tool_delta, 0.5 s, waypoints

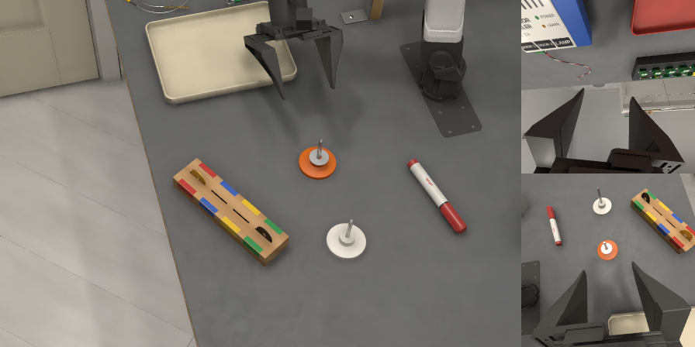R 110 996 805, 18 78 -60, -95 -2 -30, 75. L 273 985 259, -65 74 -16, 3 -18 -98, 75. Camera 1106, 3 84 55, 100 -4 0

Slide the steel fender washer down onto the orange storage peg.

R502495499502501501500 L500500500
